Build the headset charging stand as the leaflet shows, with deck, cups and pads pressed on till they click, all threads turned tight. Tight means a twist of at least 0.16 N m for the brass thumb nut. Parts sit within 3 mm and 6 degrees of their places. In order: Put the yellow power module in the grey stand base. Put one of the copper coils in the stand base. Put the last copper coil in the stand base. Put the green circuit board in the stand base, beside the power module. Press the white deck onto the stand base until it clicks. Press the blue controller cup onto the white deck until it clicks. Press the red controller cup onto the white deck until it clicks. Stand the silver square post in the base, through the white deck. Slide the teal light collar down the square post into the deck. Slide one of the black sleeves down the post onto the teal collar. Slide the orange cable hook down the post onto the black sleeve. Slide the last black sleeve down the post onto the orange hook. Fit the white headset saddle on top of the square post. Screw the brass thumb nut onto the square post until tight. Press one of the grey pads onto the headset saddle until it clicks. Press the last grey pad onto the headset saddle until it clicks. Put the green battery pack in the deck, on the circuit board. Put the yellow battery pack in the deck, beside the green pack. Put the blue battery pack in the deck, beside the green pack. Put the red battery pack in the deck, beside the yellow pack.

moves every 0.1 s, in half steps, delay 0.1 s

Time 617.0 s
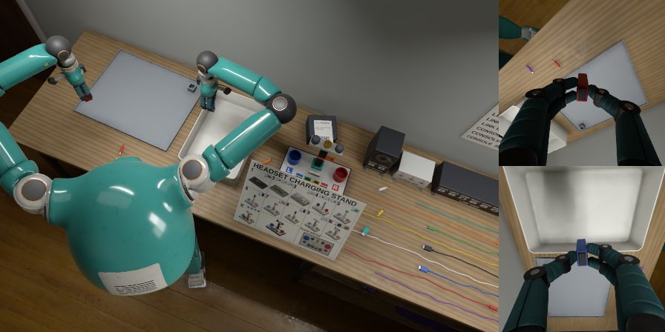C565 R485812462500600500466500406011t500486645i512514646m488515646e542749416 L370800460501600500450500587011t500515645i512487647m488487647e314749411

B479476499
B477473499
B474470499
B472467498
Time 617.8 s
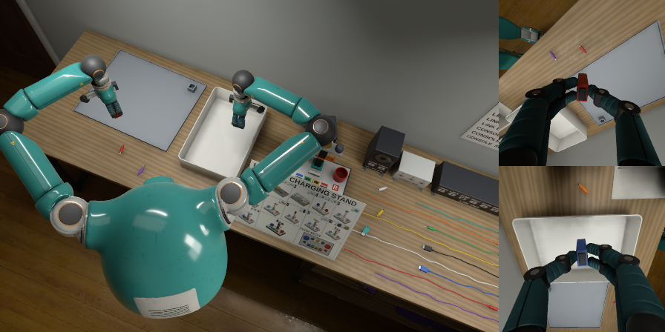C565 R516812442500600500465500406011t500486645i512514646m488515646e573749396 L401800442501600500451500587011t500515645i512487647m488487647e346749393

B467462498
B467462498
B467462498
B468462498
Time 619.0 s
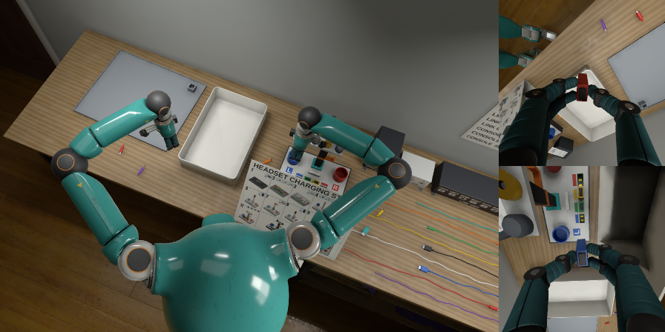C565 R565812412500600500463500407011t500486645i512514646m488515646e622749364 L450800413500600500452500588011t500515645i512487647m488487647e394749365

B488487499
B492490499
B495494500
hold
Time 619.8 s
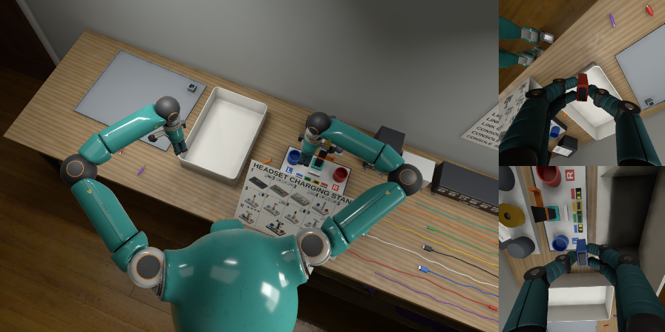C565 R570812408500600500463500407011t500486645i512514646m488515646e627749361 L455800409501600500453500588011t500515645i512487647m488487647e399749362

L500500500
hold
hold
hold
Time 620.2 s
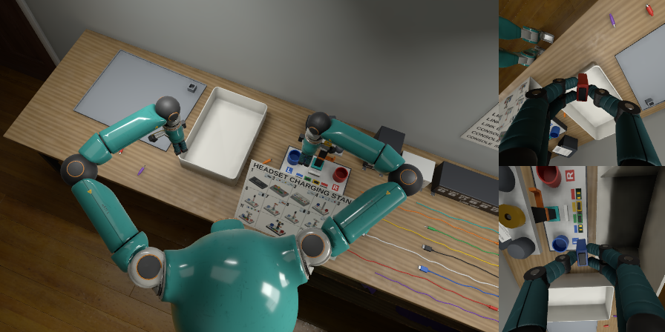C565 R570812408500600500463500407011t500486645i512514646m488515646e627749361 L455800409501600500453500588011t500515645i512487647m488487647e399749362

R502522500
R502550500500502502500
R504578501
R504596503498502502500
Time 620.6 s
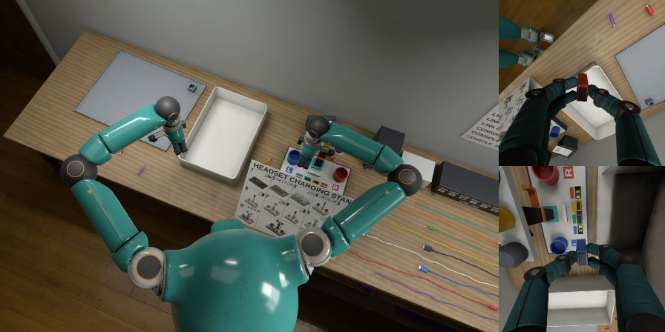C565 R571822409499600499462499407011t500486645i512514646m488515646e627752362 L455800409501600500453500588011t500515645i512487647m488487647e399749362

R504604503498504502500
R504604503
R504586501500502502500e494524517
R502560498
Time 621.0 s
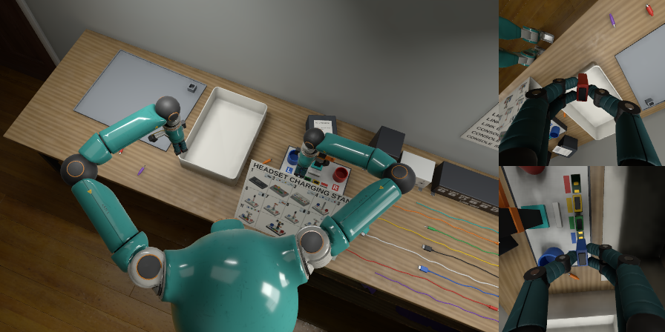C565 R572843409498600497460497408011t500486645i512514646m488515646e626759366 L455800410501600500453500588011t500515645i512487647m488487647e399749362

R500530500
hold
R500500500
R500500500
hold
R502504500
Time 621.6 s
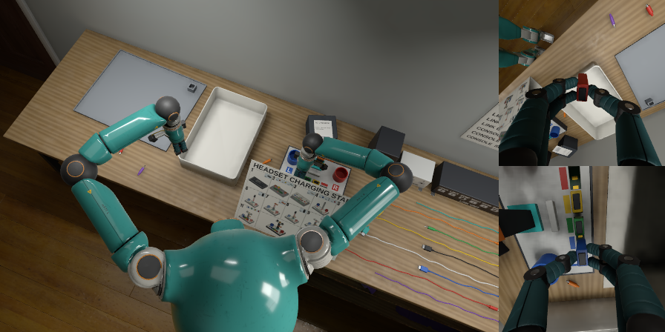C565 R572847409498600498460497408011t500486645i512514646m488515646e626760367 L455800409501600500453500588011t500515645i512487647m488487647e399749362

R504510501
R504512501
R502510500
R500506500
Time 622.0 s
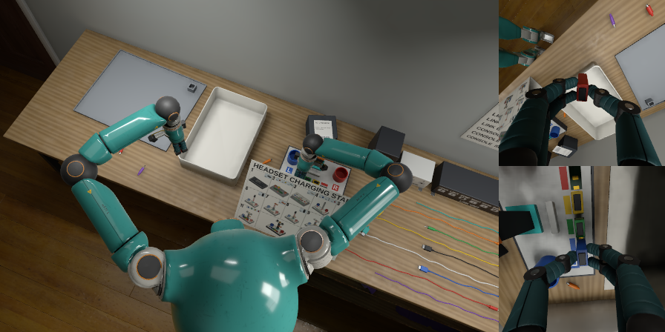C565 R572849409498600498460497408011t500486645i512514646m488515646e626761368 L455800409501600500453500588011t500515645i512487647m488487647e399749362

hold
hold
R500500500
R500504500
R500510500
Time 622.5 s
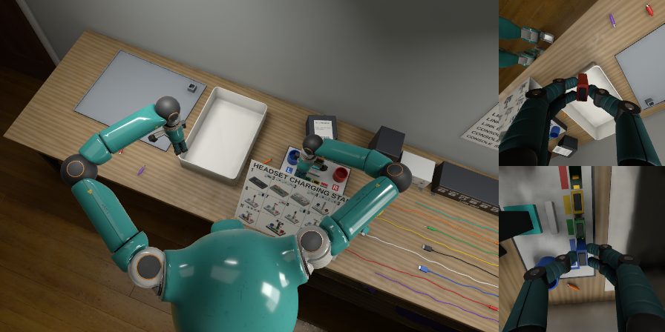C565 R572850409498600498460497408011t500486645i512514646m488515646e626761368 L455800409501600500453500588011t500515645i512487647m488487647e399749362

R500514500
R500510500
R500504500
hold
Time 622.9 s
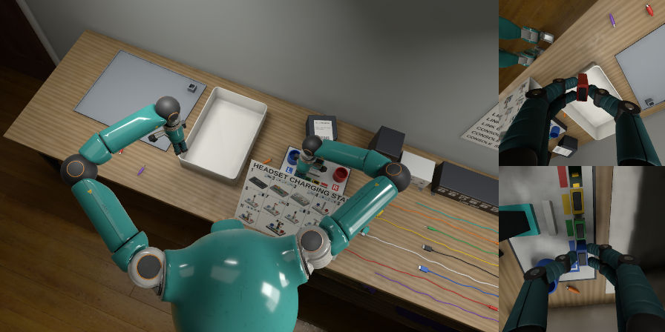C565 R572852409498600498460497408011t500486645i512514646m488515646e625762368 L455800409501600500453500588011t500515645i512487647m488487647e399749362

hold
R500510500 Lt500486494m500509497
R500518500
R500520498
R500516498
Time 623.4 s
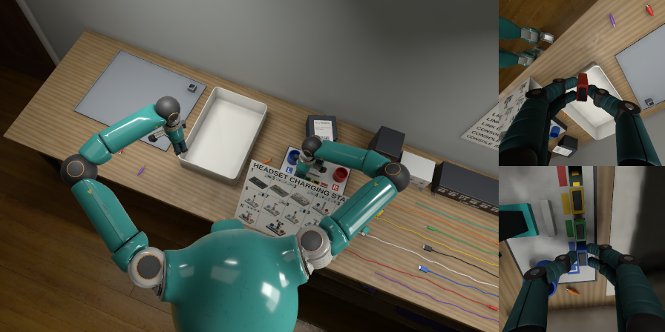C565 R572855409498600498460497408011t500486645i512514646m488515646e625764369 L455800409501600500453500588011t500515645i512487647m488487647e399749362

hold
hold
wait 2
Rt500507498i500494498m500494498
Rt500501500i500499500m500499500
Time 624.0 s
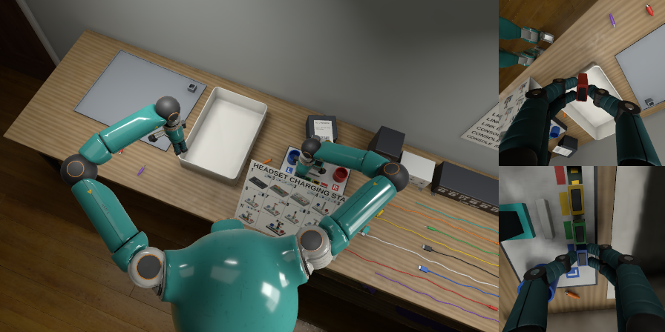C565 R572856409498600498460497408011t500486645i512514646m488515646e625764369 L455800409501600500453500588011t500515645i512487647m488487647e399749362

Rt500499500i500501500m500501500
R500502500t500498500i500503500m500503500
Rt500497500i500504500m500504500
Rt500497500
